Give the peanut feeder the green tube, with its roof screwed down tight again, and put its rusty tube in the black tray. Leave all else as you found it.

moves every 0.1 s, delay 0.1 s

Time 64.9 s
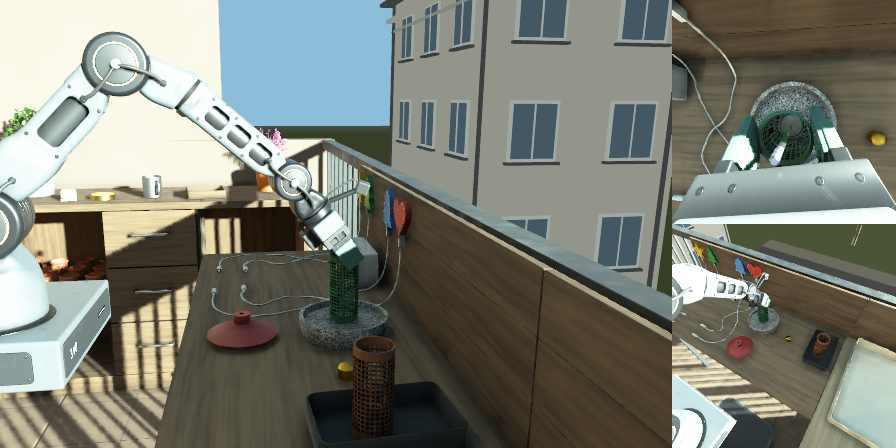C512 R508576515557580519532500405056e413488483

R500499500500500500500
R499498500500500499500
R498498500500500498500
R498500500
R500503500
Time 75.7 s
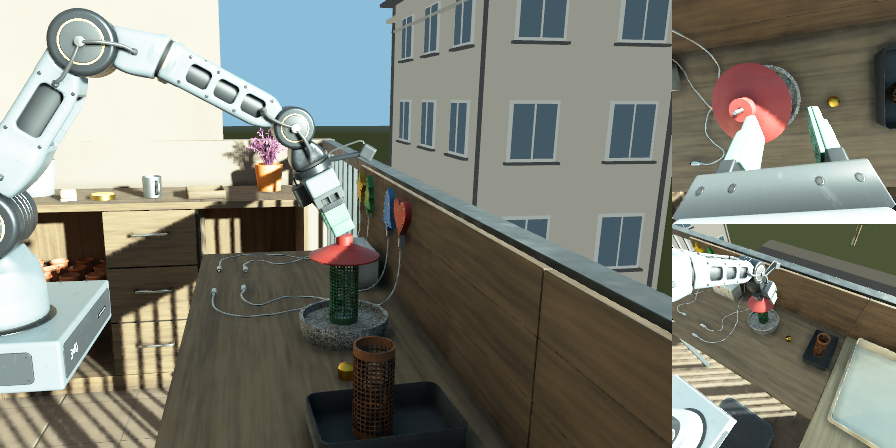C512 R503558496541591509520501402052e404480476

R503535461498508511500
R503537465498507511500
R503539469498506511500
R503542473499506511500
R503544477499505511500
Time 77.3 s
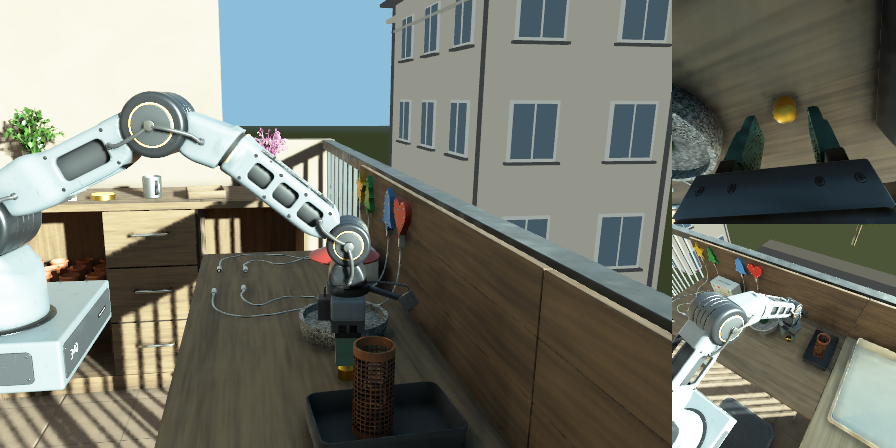C512 R505605469500600501501501400052e433510467

R500520500500499500500
R500519500
R499513500
R500506500
hold
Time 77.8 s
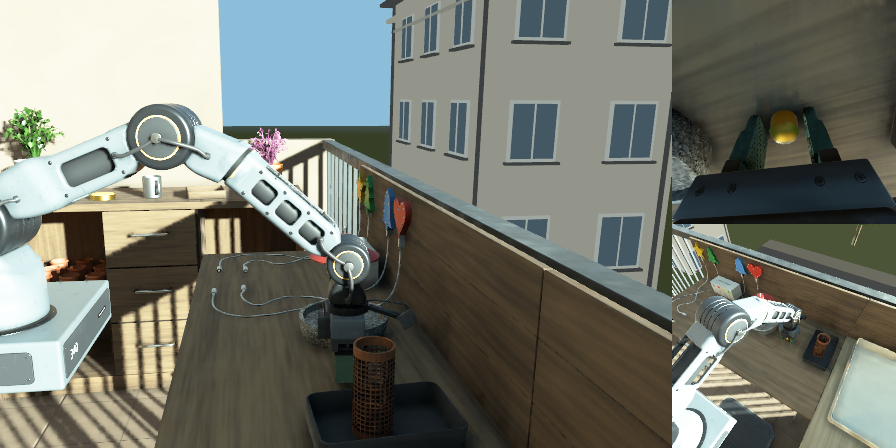C512 R505613469500600500502500400044e435514467

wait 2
R500499500500500500460
R500500500500500500460
R500500500500500500460
hold
R500500500500500500460
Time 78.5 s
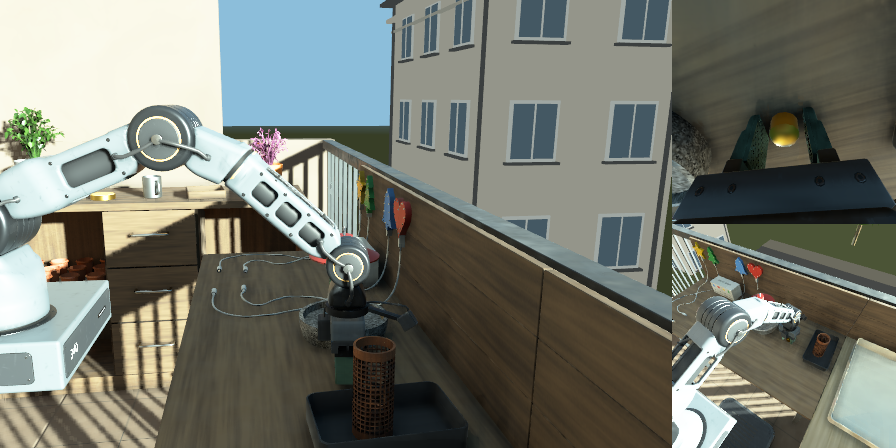C512 R505614469500600500502500400038e436514467

R500500500500500500467
hold
hold
R500492500500499500500
R500479500500496500500
R500465502500491500500
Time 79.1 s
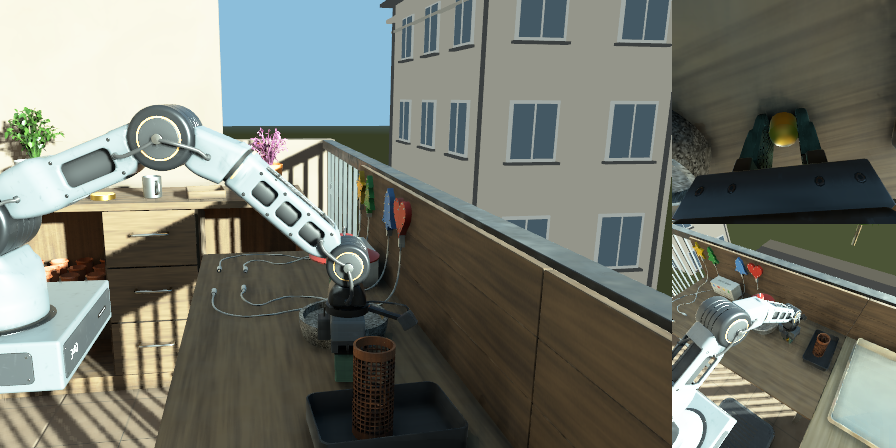C512 R505613469500600500502500400029e435514467

R500456505500486500500
R500452508500483501500
R499452511500481501500
R499456515500481500500
R500459518500482500500
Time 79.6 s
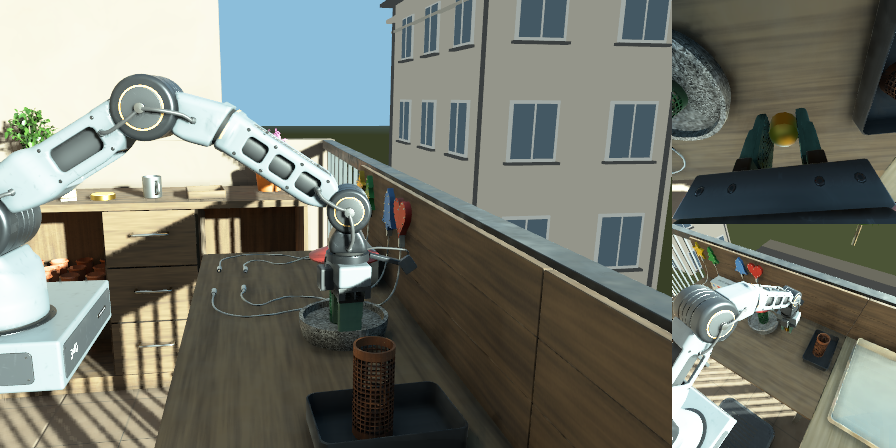C512 R505590472500600500528500404028e429502469

R500462520500482500500
R500464522500481500500
R500467524500481500500
R500470526500482501500
R500472527500482501500
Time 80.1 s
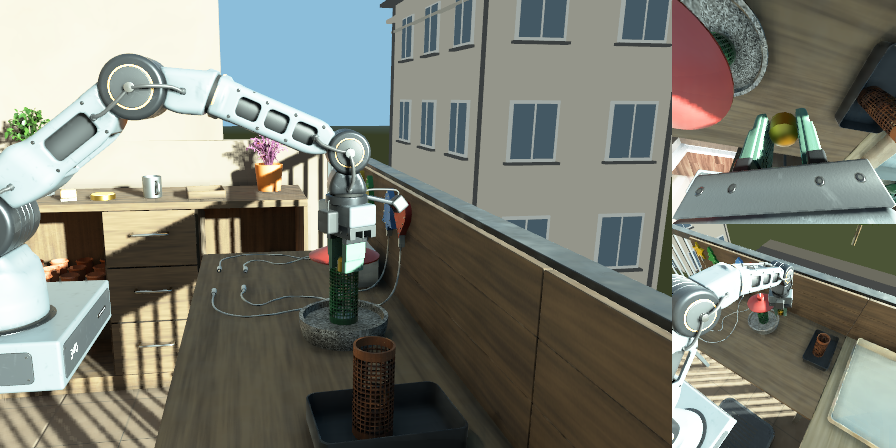C512 R505569483500600500560500420028e423496473

R500474528500481500500
R500478530501481500500
R500481532501482500500
R500485533500482500500
R499488534500481500500
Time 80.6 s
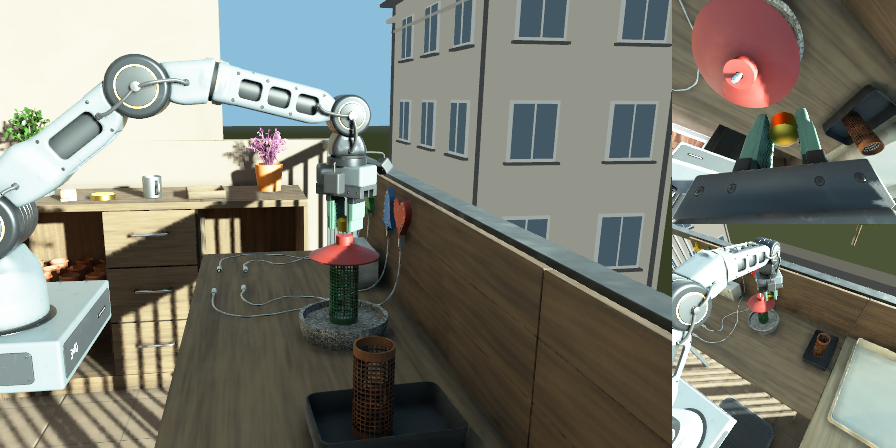C512 R505556499500600500584500445028e422496480

R499497530500483500500
R500508523500486500500
R500510515500490500500
R500505507
hold
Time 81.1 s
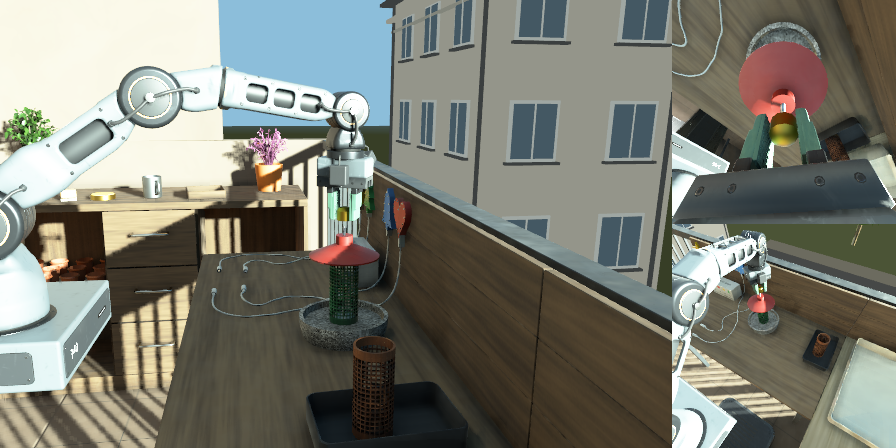C512 R504556514500600499596500472028e424500486

R500500499
hold
R500502499
R500506499
R500510499
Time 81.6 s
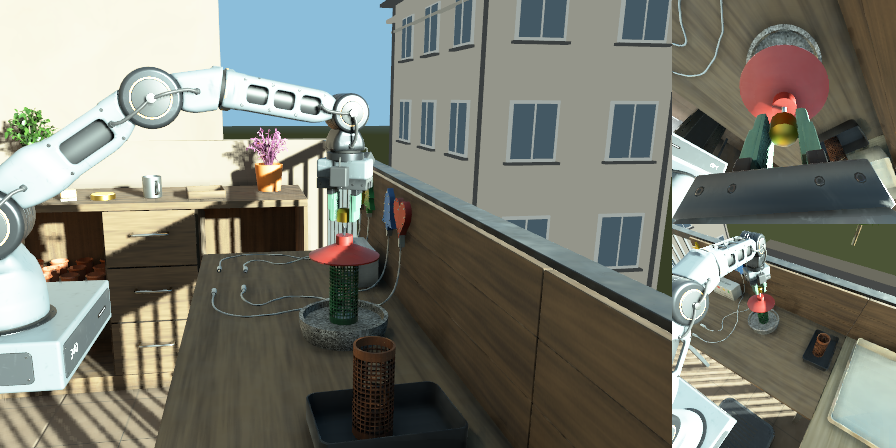C512 R504557514500600499596500472028e424500486

R500511500
R500510500501500500500
R500509500
R500506500
R500503500
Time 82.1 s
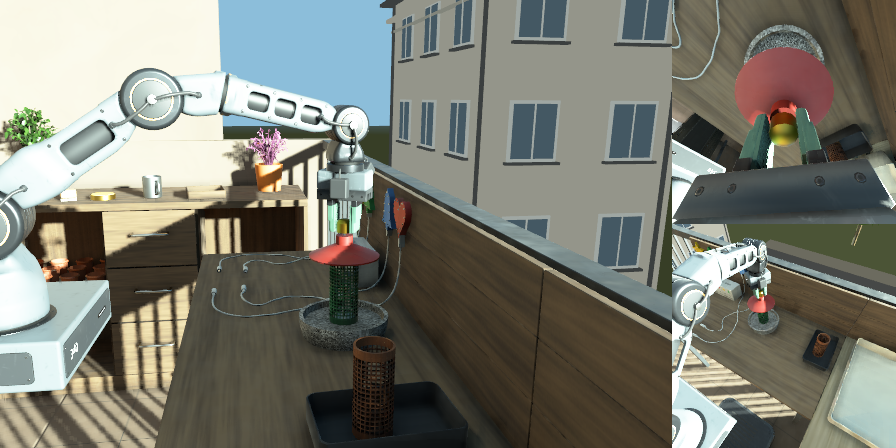C512 R504562514500600500596500472028e424501486

hold
hold
R500502500500521500500
R500502500500543500500
R500502500500551500500
R500502500500551500500
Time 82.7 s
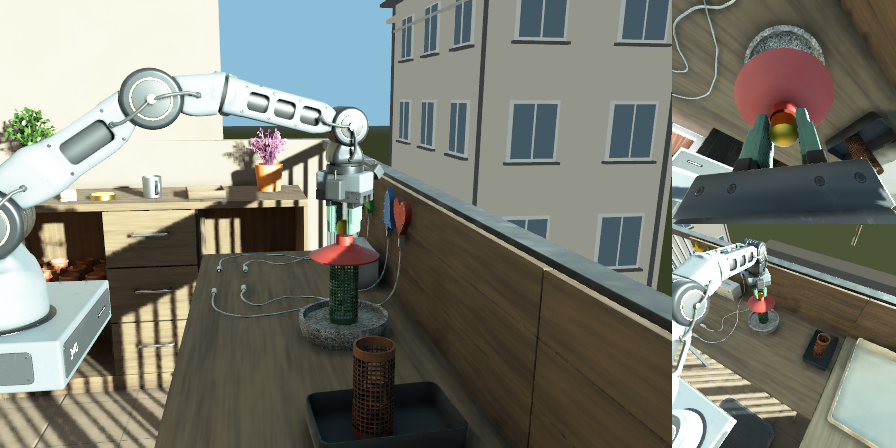C512 R504562514500600500583500444028e424500486

R500502499500552501500
R501502499500552501500
R501502499500553501500
R501502499500552501500
R500502499500552501500
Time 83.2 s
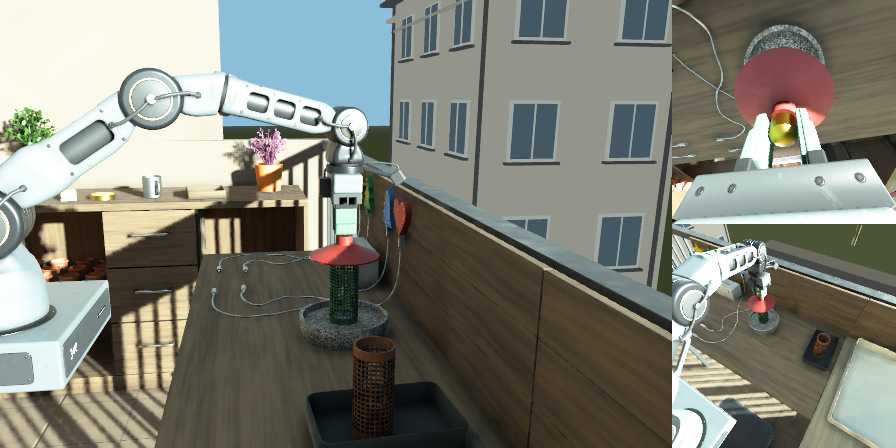C512 R504562514500600500502500400028e424500486

R500502499500552501500
R500502499500552501500
R500502499500552501500
R500502499500552501500
R500502499500551501500
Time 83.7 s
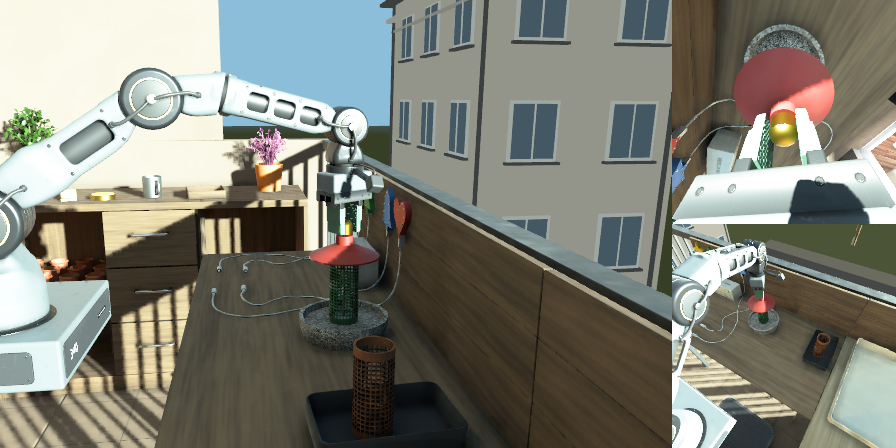C512 R504562514500600500419500441028e424500486

R500502499500552501500
R500502499500552501500
R500502499500552501500
R500502499500552501500
R500502499500552501500
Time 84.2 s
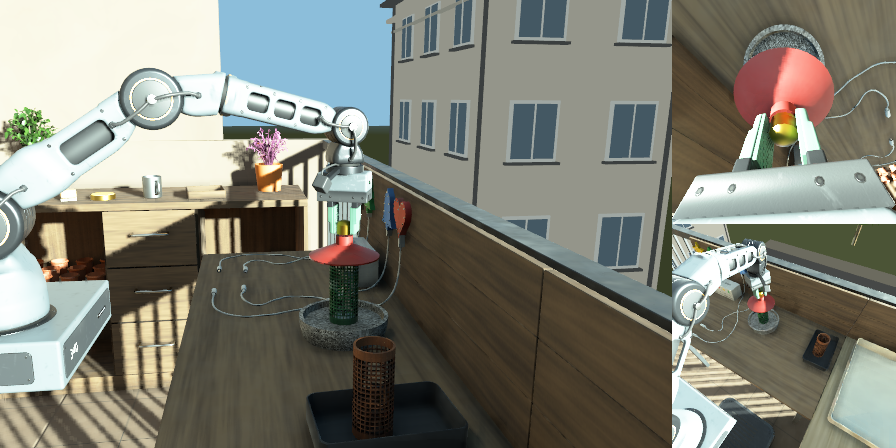C512 R504562514500600500405500532028e424500487

R500502499500549501500
R500502499500530501500
R500501499500511501500
hold
hold
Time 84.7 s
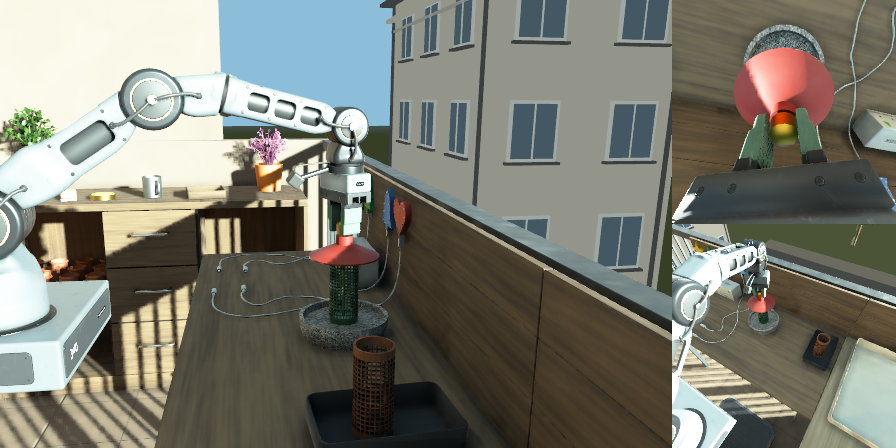C512 R504562514500600500444500583028e424501487

R500502499500501500512
hold
R500502499500500501500
hold
hold
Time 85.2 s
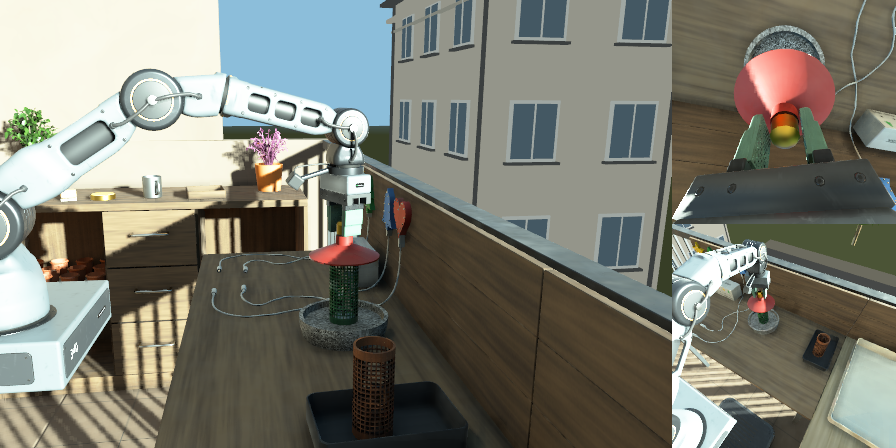C512 R504563513500600500445500584040e425501487

hold
R500499500500496500500
R500500500500477500500
R500500500501457500500
R500500500501448500500
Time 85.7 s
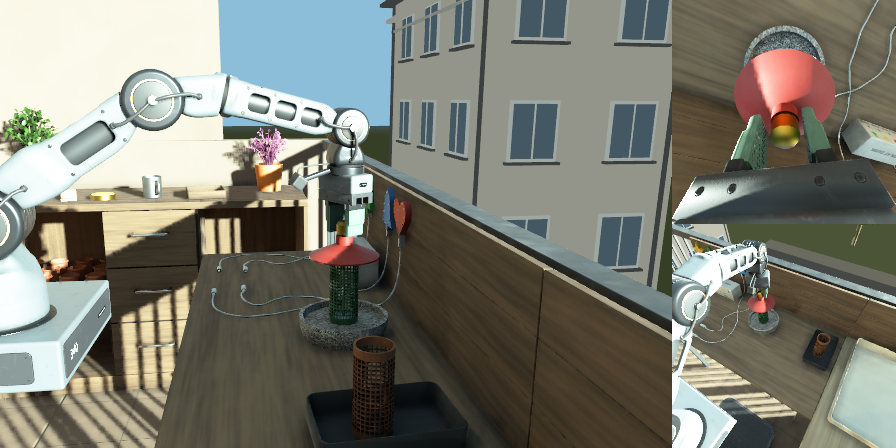C512 R504563514500600500427500568040e425501487

R500500500500446500500
R500500500500445500500
R500500500500445500500
R500500500500445500500
R500500500500445500500
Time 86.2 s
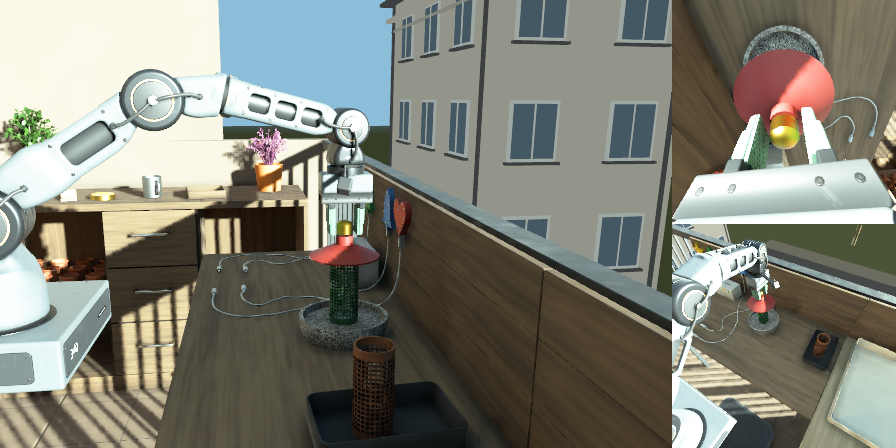C512 R504563514500600500404500473040e425501487

R500500500501446500500
R500500500501445500500
R500499500500445500500
R500500500500445500500
R500500500500445500500
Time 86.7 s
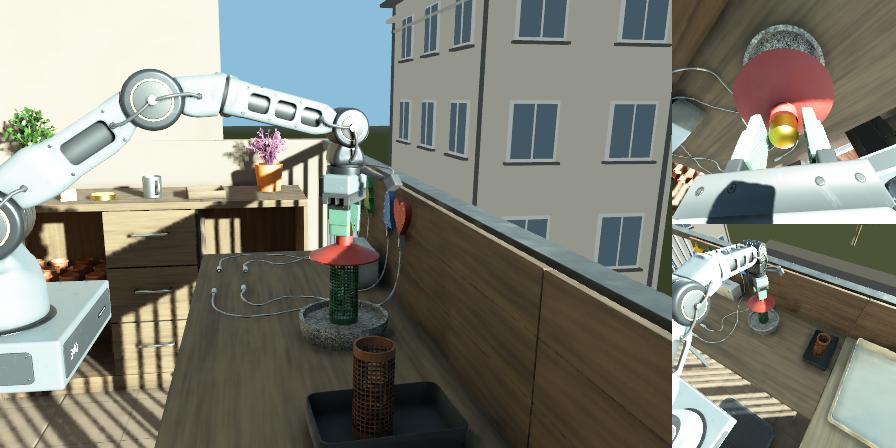C512 R504563514500600500473500404040e425501487

R500500499500446500500
R500500500500445500500
R500500500500445500500
R500500500500445500500
R500500500501446500500
